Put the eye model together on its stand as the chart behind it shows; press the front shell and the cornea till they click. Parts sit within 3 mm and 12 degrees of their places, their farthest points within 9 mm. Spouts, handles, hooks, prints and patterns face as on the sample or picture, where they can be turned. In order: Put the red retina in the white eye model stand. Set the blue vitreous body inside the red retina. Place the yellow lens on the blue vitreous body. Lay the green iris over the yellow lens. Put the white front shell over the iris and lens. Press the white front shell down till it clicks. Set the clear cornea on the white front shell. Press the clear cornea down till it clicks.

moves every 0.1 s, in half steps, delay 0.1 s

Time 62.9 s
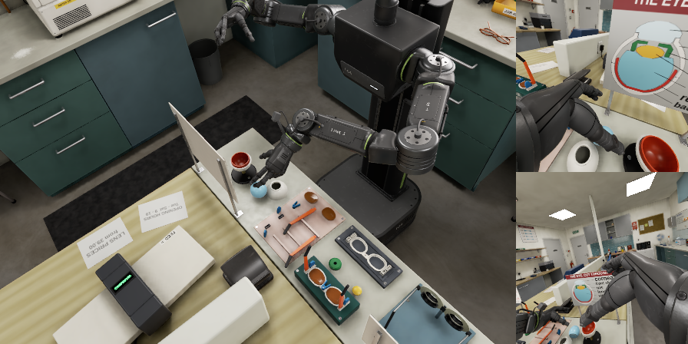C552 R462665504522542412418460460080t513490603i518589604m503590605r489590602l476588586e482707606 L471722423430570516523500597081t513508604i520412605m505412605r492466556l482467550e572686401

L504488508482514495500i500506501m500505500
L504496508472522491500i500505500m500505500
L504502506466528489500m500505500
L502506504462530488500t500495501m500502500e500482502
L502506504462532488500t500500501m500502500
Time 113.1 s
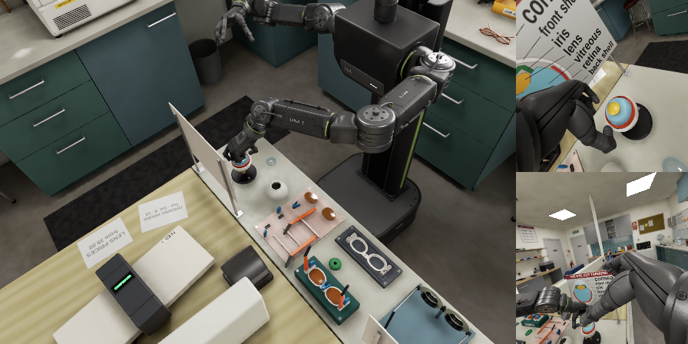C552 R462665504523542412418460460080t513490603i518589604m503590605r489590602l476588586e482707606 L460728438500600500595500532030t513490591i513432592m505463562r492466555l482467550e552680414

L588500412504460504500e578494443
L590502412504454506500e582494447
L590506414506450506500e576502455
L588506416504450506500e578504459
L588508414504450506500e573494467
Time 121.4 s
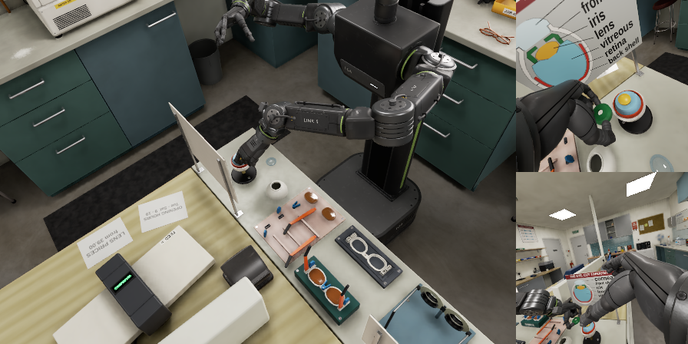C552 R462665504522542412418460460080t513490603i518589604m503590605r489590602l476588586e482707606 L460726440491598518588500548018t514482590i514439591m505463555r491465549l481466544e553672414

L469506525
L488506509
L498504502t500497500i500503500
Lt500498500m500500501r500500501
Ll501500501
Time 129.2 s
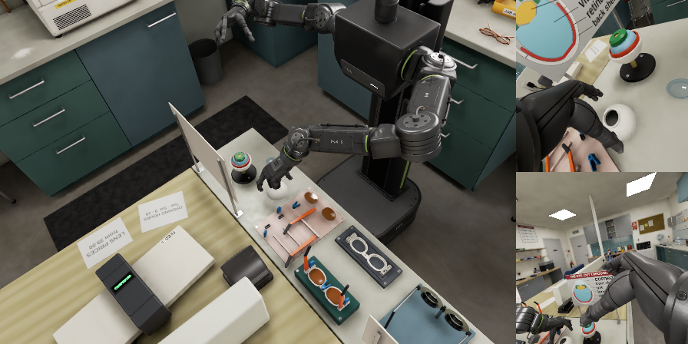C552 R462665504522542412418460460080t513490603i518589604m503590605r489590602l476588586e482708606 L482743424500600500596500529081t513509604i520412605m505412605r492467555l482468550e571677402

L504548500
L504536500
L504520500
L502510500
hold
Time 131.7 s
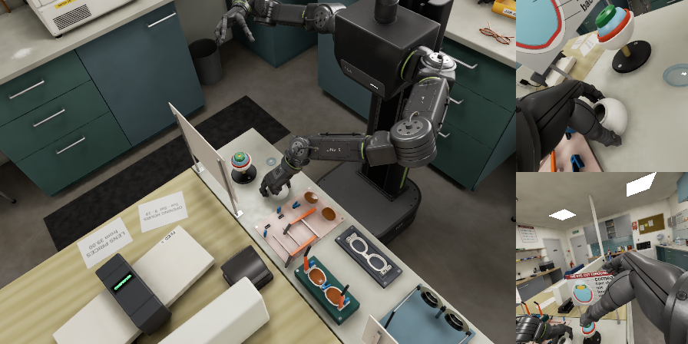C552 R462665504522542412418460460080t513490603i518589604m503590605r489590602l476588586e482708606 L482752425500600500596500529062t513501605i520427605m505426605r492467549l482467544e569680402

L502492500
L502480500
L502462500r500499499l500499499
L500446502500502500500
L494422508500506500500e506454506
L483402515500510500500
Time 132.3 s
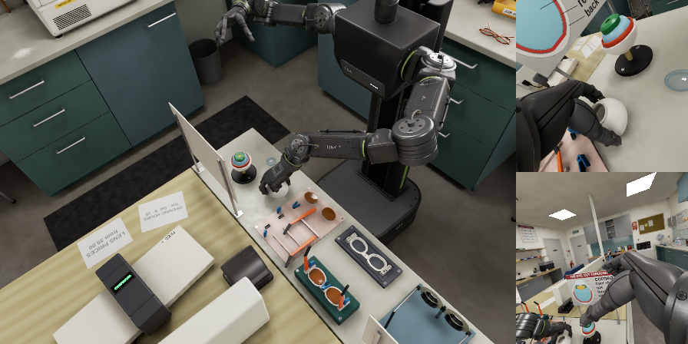C552 R462665504522542412418460460080t513490603i518589604m503590605r489590602l476588586e482708606 L482746425500600500596500529062t513501605i520427605m505427605r492466548l482466543e570676403

L469392527500512500500r499499499l500499500
L452392538500514500500
L432408553500516500500
L417428563500516500500
L409458570500514500500t500490500i499506500r500499500e413492562
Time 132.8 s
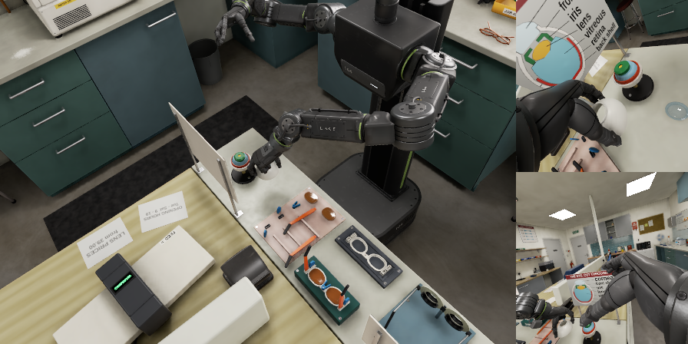C552 R462665504522542412418460460080t513490603i518589604m503590605r489590602l476588586e482708606 L473726431500600500598500520062t513501605i520427605m505427605r491465547l482465543e563668409

L409484570500514502500e411506564
L423508561500510502500e426516557
L444522546e442524544
L469524527e465520527
L486518511e479514515
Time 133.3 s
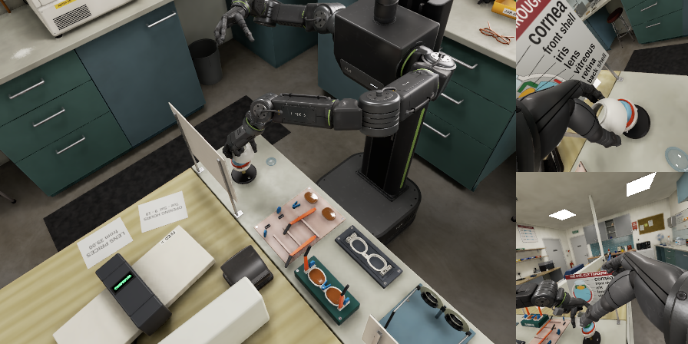C552 R462665504522542412418460460080t513490603i518589604m503590605r489590602l476588586e482707606 L456724443501600500599499512062t512501605i520427605m505427605r491464547l482465543e549670419

hold
L502504500
hold
hold
hold
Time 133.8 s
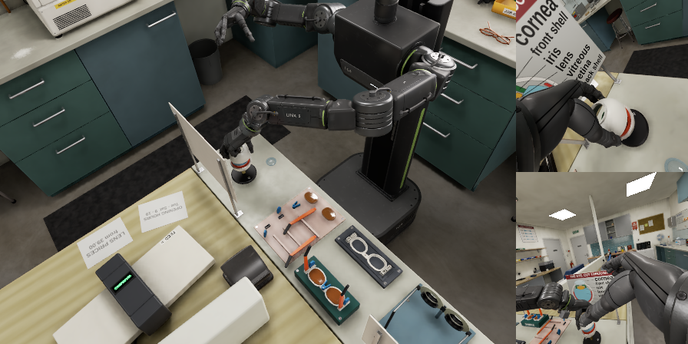C552 R462665504522542412418460460080t513490603i518589604m503590605r489590602l476588586e482707606 L455726444500600500599500512062t512501605i520427605m505427605r491464547l482465543e548671420

L502508500
L500518500
L500528500
L500528500
L502524500
L504516500
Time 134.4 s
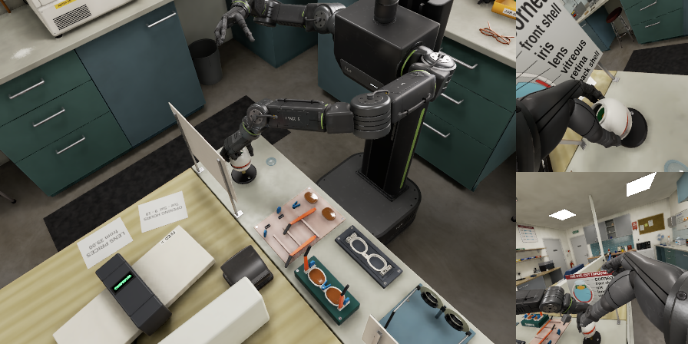C552 R462665504522542412418460460080t513490603i518589604m503590605r489590602l476588586e482707606 L454731444500600500599500512062t512501605i520427605m505427605r491464547l482465543e547673420

L504510500
Lt500493501i500504500m500503499
Lt500498500i500501500m500501500
Lt500501500i500499500m500499500
Lt500501500i500499500m500499500
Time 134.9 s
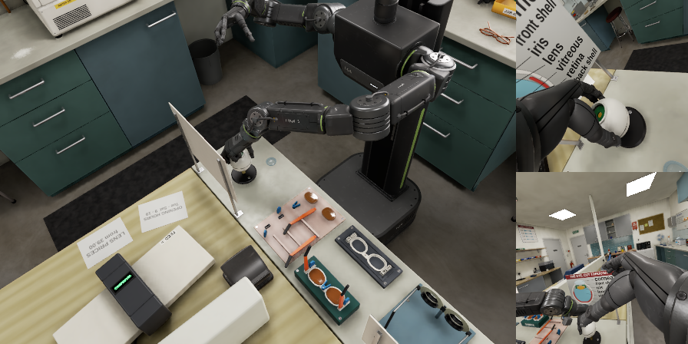C552 R462665504522542412418460460080t513490603i518589604m503590605r489590602l476588586e482707606 L454733444500600500599500512064t512502604i520426605m505426605r491464547l482465543e547674420

Lt500502500i500498500m500498500
Lt500502500i500498500m500498500
Lt500505500i500493500m500493500r500500501l500500501
Lt500503500i500492500m500492500r500501504l500501503
Lt501500500r500501503
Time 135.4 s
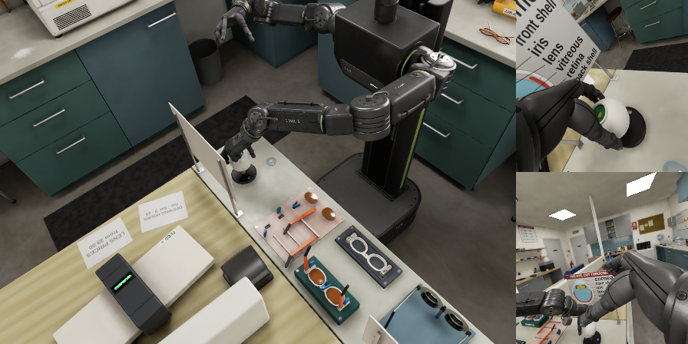C552 R462665504522542412418460460080t513490603i518589604m503590605r489590602l476588586e482707606 L454732444500600500599500512076t512507604i520418605m505419605r491465549l481466544e547674420

Lr500501505l501501504
Lr500501504l500500503
Lt500499500r500501504
Lr500500502l500500501
hold
Ll501500501
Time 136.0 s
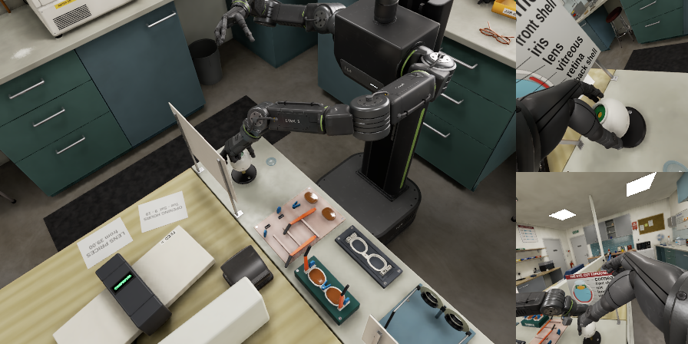C552 R462665504522542412418460460080t513490603i518589604m503590605r489590602l476588586e482707606 L454732444500600500599500512076t513505605i520416605m505416605r492466555l482466549e547674420

hold
Ll500500501
L504494500l500501501
L504482500
L504470498
L506458498
L506458498
L506468500
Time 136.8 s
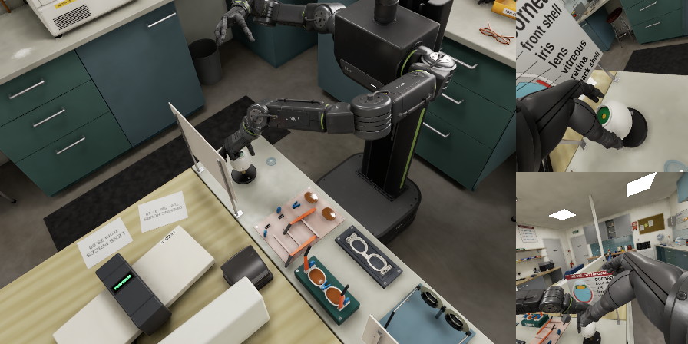C552 R462665504522542412418460460080t513490603i518589604m503590605r489590602l476588586e482707606 L455728444500600500599500512076t513505605i520416605m505416605r492466555l482467550e548672420

L504480500
hold
hold
hold
Lt500497500i500503500m500503500
Lt500492500i500509500m500508500
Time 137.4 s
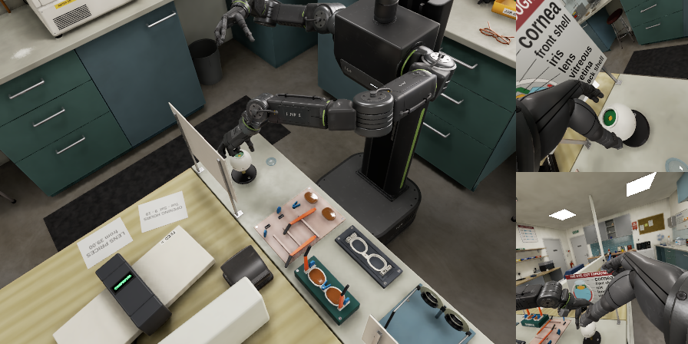C552 R462665504522542412418460460080t513490603i518589604m503590605r489590602l476588586e482707606 L455725444500600500599500512076t513504605i520416605m505416605r492466555l482467550e548671420

Lt500488500i500512500m500512500
Lt500489500i500512500m500512500
Li500506500
Lt500491500i499505500l500500499
Lt500499500i500502500m500502500l501500500
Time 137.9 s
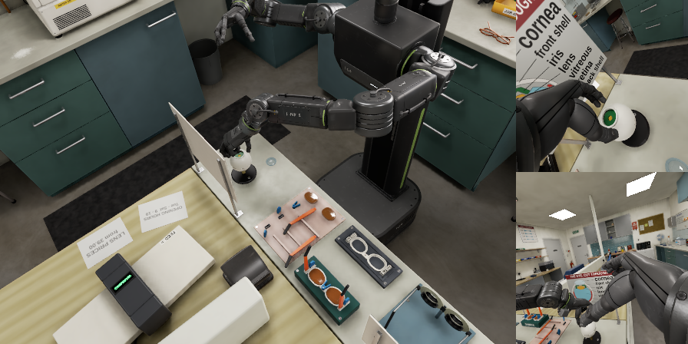C552 R462665504522542412418460460080t513490603i518589604m503590605r489590602l476588586e482707606 L455725444500600500599500512047t513491605i520431605m505431605r492466555l482467550e548671420

Lt500499500
Lt500487498i500508499m500509498r500500499l500500499
Lt500499500i500502500m500502500r500500501l500500501
Lt500493499i500504500m500504500r501500500l500500499
L504504500t500505501i500498501m500498501r500500501l500500501
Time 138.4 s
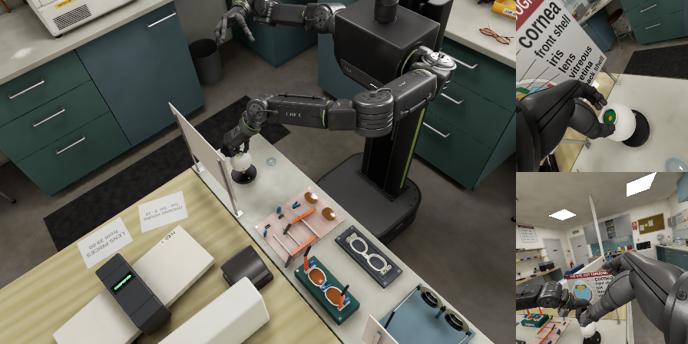C552 R462665504522542412418460460080t513490603i518589604m503590605r489590602l476588586e482707606 L455725444500600500599500512034t513483604i520437605m505436605r492466555l482467550e548671420

L504510500t500504500i500498500
L504514500i500498500e494504504
L502516500e496504504
L502516500
L504518498
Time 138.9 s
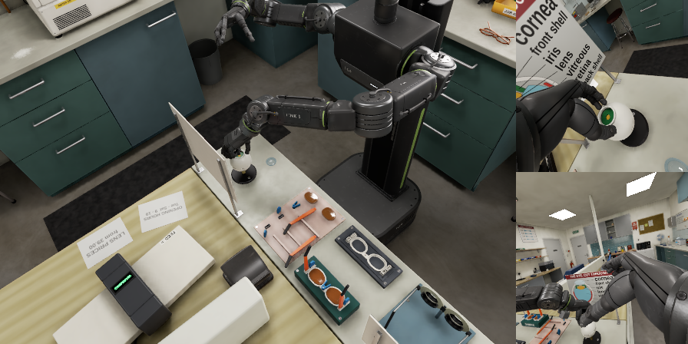C552 R462665504522542412418460460080t513490603i518589604m503590605r489590602l476588586e482707606 L455727444500600500599500512039t513487604i520435605m505435605r492466556l482467551e548671420

L504520498
L504524498t500499500
L502528498
L502530498t500496500m500502500
Lt500489499i499505499m500505499r500500498l500500499
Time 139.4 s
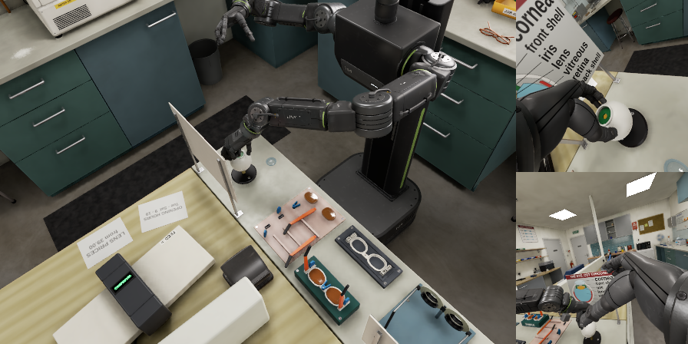C552 R463665504522542412418460460080t513490603i518589604m503590605r489590602l476588586e482707606 L455729444499600500599501512046t513491604i520433605m505432605r492466556l482467551e548672420

Ll501500498
Li499506500r500500498
Lr500500498l500500498
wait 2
L504506496t500494500i500503500m500503500
L504486496t501500500i500501500m500501500r500500501l500500501
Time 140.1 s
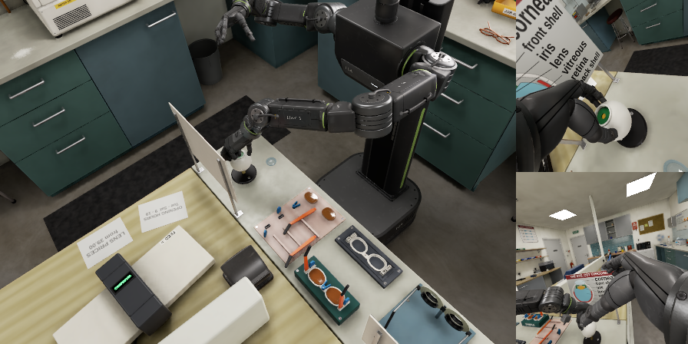C552 R463665504522542412418460460080t513490603i518589604m503590605r489590602l476588586e482707606 L455729445499600500599501512048t513491604i520432605m505430605r492466553l482467548e547673420

L508460498t500501500i500499500m500499500
L516436503e514464499
L545434514500502500500t499500500m500501500e531454487
L573452523500504500500t500499500m500501500r500500501l501500501e545458474
L599494530500508500500e556472462
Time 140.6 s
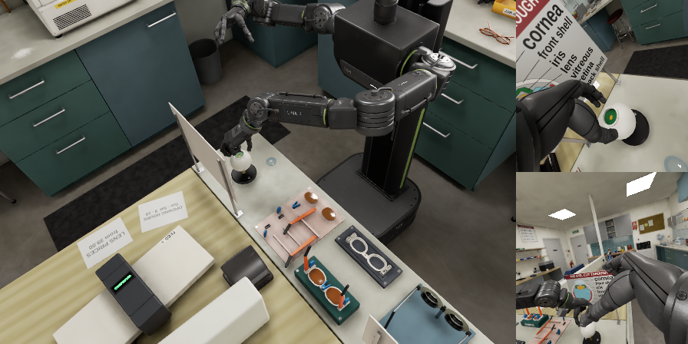C552 R462665504522542412418460460080t513490603i518589604m503590605r489590602l476588586e482707606 L458721445500600500599500512049t513492604i520431605m505430605r492466554l482467549e552666418

L607536530500510500500r500500501e554492458
L597576528500512500500r500500501e542514462
L577600523500512498500e523534469
L551600516e507544478
L530586509502506498500e497544488
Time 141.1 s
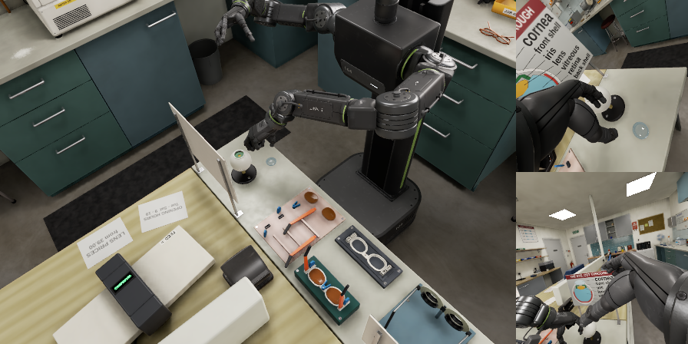C552 R462665504522542412418460460080t513490603i518589604m503590605r489590602l476588586e482707606 L476731451499600499600501505048t513491604i520431605m505431605r492466555l482467549e560668411

L514558505
L508532502
L504514500
L504504500
hold
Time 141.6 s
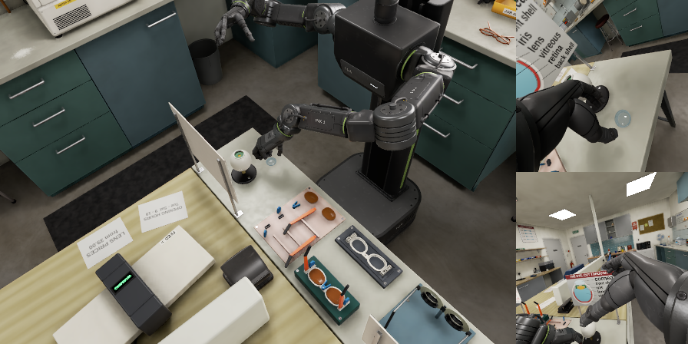C552 R462665504522542412418460460080t513490603i518589604m503590605r489590602l476588586e482707606 L478741452500600500600500503048t513491604i520431605m505431605r492466555l482467550e559673410

hold
L504512506
L503528512
L503544514
L501552514
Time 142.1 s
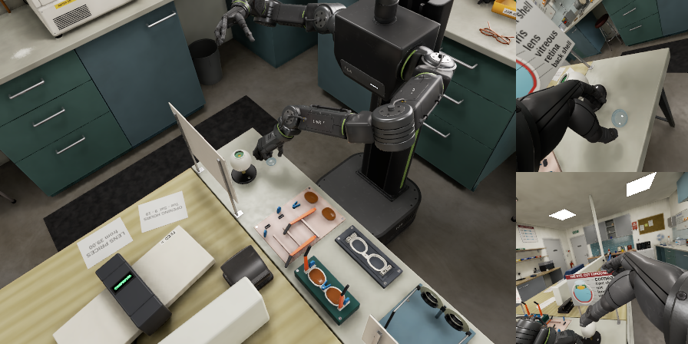C552 R462665504522542412418460460080t513490603i518589604m503590605r489590602l476588586e482707606 L478745453500600500600500503048t513491604i520431605m505431605r492466555l482467550e558675410

L502548508
L502536504
L502520500
L504510500
hold
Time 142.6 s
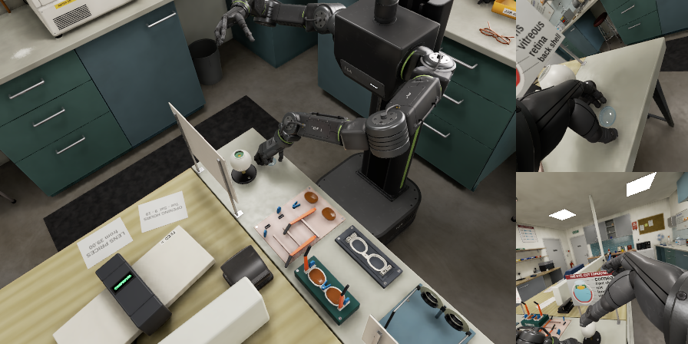C552 R462665504522542412418460460080t513490603i518589604m503590605r489590602l476588586e482707606 L478752454500600500600500503048t513491604i520431605m505431605r492466555l482467550e556680410

hold
Lm501500500
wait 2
Lt500494500i500506500m500505500
Lt500488500i500511500m500511500
Lt500488500i500512500m500512500
Lt500498500i499502500m499500500
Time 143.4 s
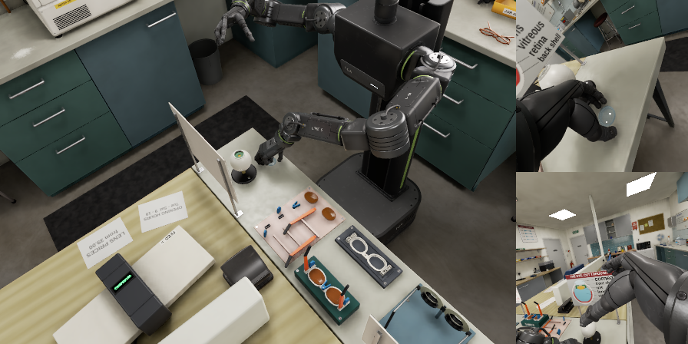C552 R462665504522542412418460460080t513490603i518589604m503590605r489590602l476588586e482707606 L478752455500600500600500503034t513484604i520437605m505438605r492466555l482467550e556680410

Lt500498500i499500500m500499500r500500498l500500499
Lt500495499i499501499m500501499l500500498
Li500502500r500500498
Lr500500498l500500498
Lt500497500m500502500l500499499
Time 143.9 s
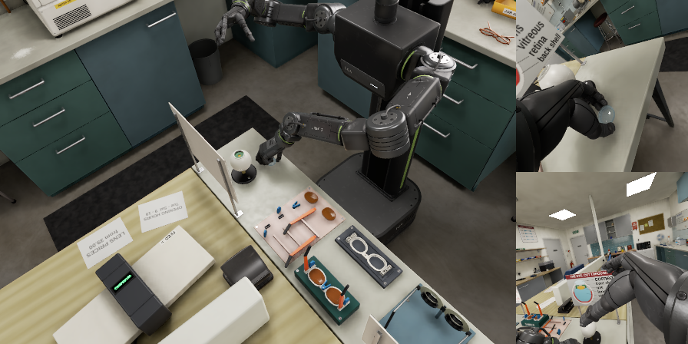C552 R462665504522542412418460460080t513490603i518589604m503590605r489590602l476588586e482707606 L478752455500600500600500503031t513481604i520438605m505438605r492466553l482467548e556680410

Lr500499498l500499499
hold
hold
L502494498
L502484498
L502468498e502472504
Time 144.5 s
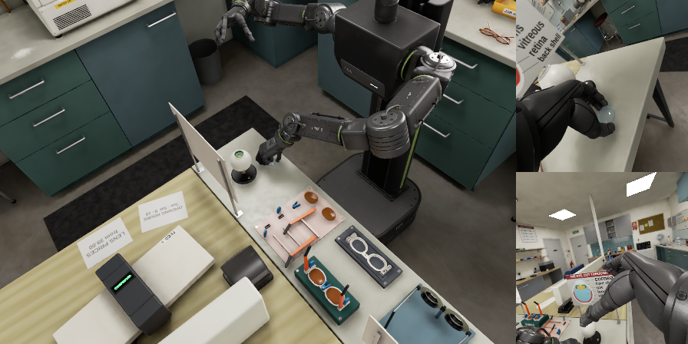C552 R462665504522542412418460460080t513490603i518589604m503590605r489590602l476588586e482707606 L478751454500600500600500503031t513482604i520439606m505438605r492466551l482466546e556680410

L500452500t500495499i500503499
L494430498
L484412493
L469396485
L455390480
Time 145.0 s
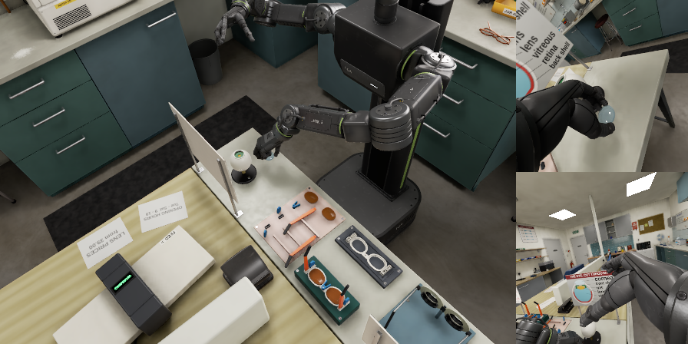C552 R462665504522542412418460460080t513490603i518589604m503590605r489590602l476588586e482708606 L476739454500600500600500503030t512481604i520439605m505438605r492466551l482466546e558671411

L441394474
L429404469e477472529
L423424465
L423448467
L437482471
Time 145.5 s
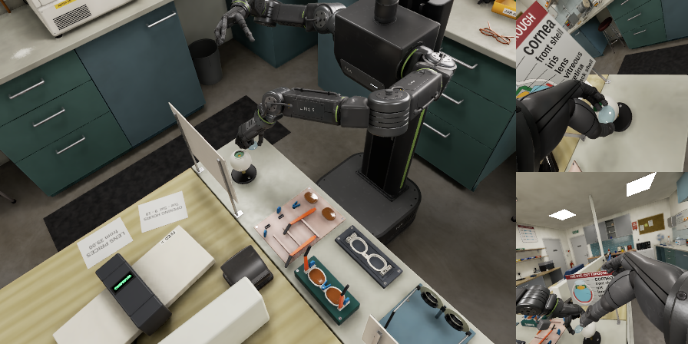C552 R462665504522542412418460460080t513490603i518589604m503590605r489590602l476588586e483708606 L463720448501600500600499503030t512481604i520439605m505438605r492466551l482466546e553666417

L455508478
L475520485
L490518494
hold
hold
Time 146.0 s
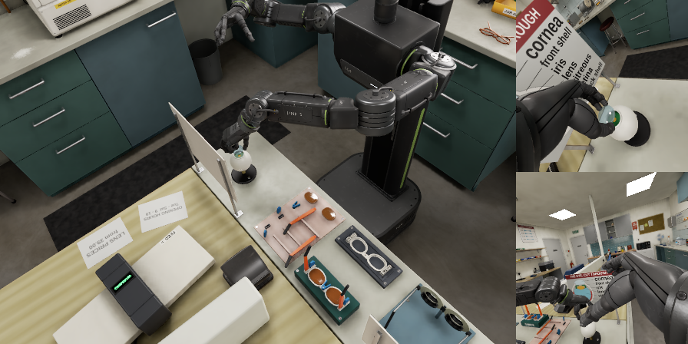C552 R462665504522542412418460460080t513490603i518589604m503590605r489590602l476588586e482707606 L455721444500600500600499503030t512481604i520439605m505438605r492466551l482466546e549670419

Lt502496499i499502500m500503499
hold
hold
L504510500
L506518500t499495500m500502500
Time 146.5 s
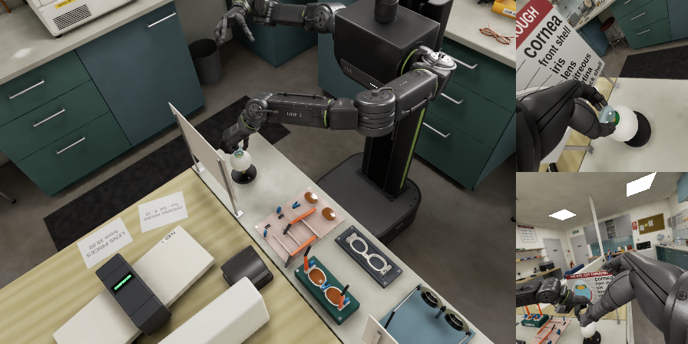C552 R462665504522542412418460460080t513490603i518589604m503590605r489590602l476588586e483708606 L455722444500600500600500503031t514482604i520439605m505439605r492466551l482466546e549670419

L506522500
L506520498
L504512498
Lt500497499i500502500
L502502500t500499500i500501500m500501500
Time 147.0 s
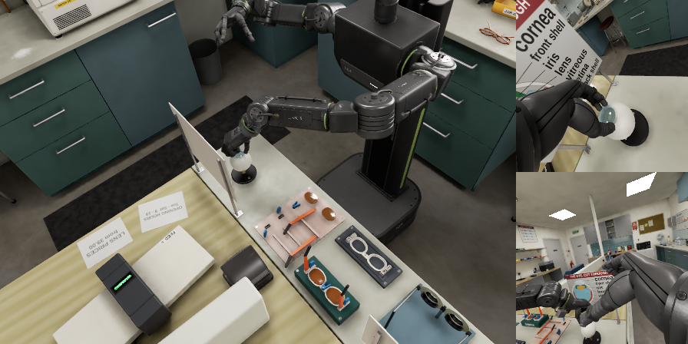C552 R462665504522542412418460460080t513490603i518589604m503590605r489590602l476588586e483708606 L455726444500600500600500503031t513481605i520439605m505438605r492466551l482466546e549672419

Lt500501500i500499500m500499500
Lt500501500m500498500
Lt500502500i500498500m500498500
Lt500503500i500497500m500497500
L504498500t500504500i500496500m500497500
Lm500498500r500500502l500500501
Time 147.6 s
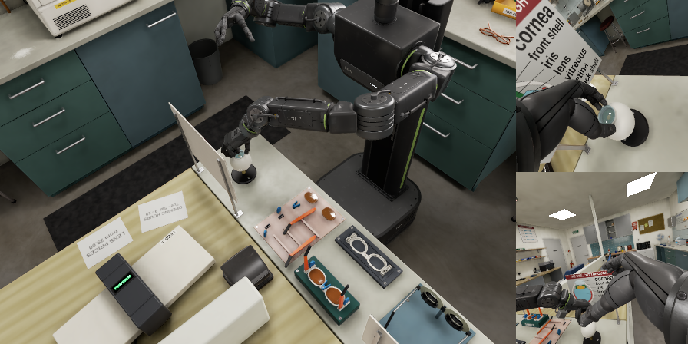C552 R462665504522542412418460460080t513490603i518589604m503590605r489590602l476588586e483708606 L455726444500600500600500503037t513485605i520436605m505435605r492466551l482466546e549672419

Li500499500r500501502
Lr500501503l500500501
Lr500500502l500500501
Lr500500502l500500501
Ll500500501
Ll501501502
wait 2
L502492500
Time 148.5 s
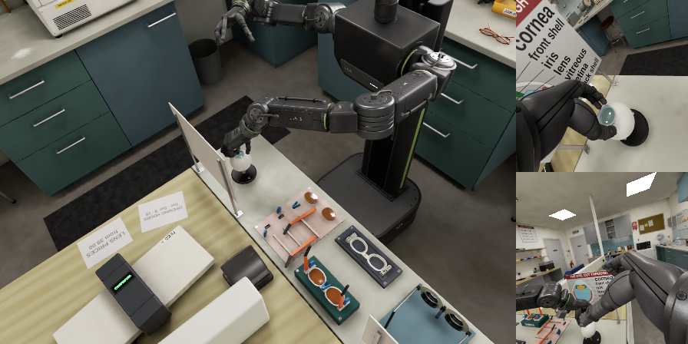C552 R462665504522542412418460460080t513490603i518589604m503590605r489590602l476588586e483708606 L455726444500600500600500503041t513487605i520434605m505434605r492466555l482467550e549672419

L502486500
L502478500
L502474500
L502476498
L502482498e500488506
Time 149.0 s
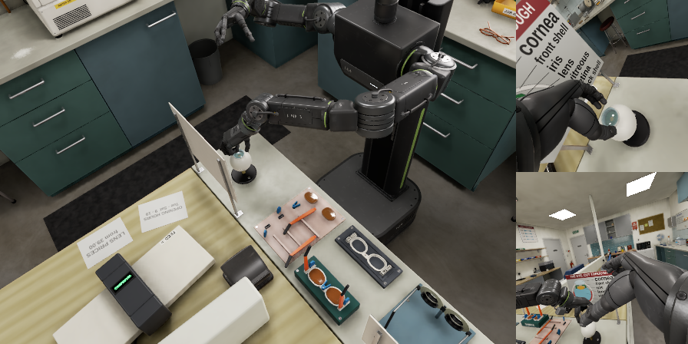C552 R462665504522542412418460460080t513490603i518589604m503590605r489590602l476588586e483708606 L455722444500600500600500503041t513487605i520434605m505434605r492466555l482467550e549670419

L502488500
hold
L504496500
hold
L504498498t500497500i500503500m500503500
Lt500491500i500509500m500509500
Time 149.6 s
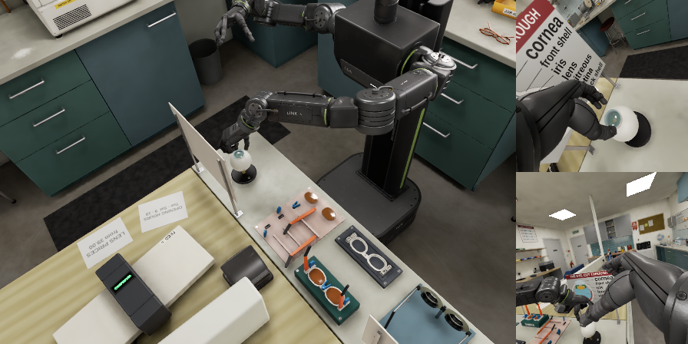C552 R462665504522542412418460460080t513490603i518589604m503590605r489590602l476588586e482707606 L455721444500600500600500503041t513487605i520434605m505434605r492466555l482467550e549669419

Lt500488500i500512500m500512500
Lt500491498i499504499m500504499
Lt500499500i500502500m500501500
Lt500499500i500501500m500501500
Lt501489497i499508498m500507498r500500499l500500499
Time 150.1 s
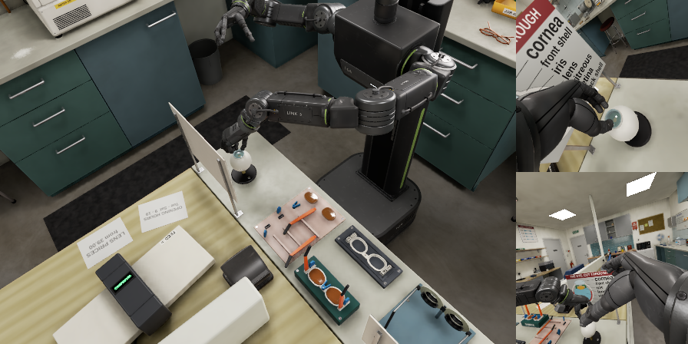C552 R462665504522542412418460460080t513490603i518589604m503590605r489590602l476588586e482707606 L455721444500600500600500503021t513477604i520443605m505443605r492466555l482467550e549669419

Lt500499500i500502500m500502500r500500501l500500501
Lt500496499i500502500m500502500r499500500l499500500
Lt501487496i499506499m500506498r500499498l500500498
Lt500500501i500501500m500501500r500499500l501500500
L504504500t499506502i501497501m500498501r500500501l501500501
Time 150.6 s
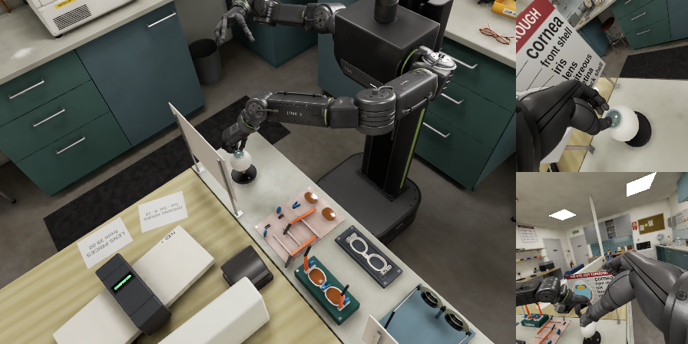C552 R462665504522542412418460460080t513490603i518589604m503590605r489590602l476588586e482707606 L455721444500600500600500503002t513465602i519451604m505450603r492466554l482467549e549669419

L504510500l500500501
L504516500
L502518500
L502518500
L502518500
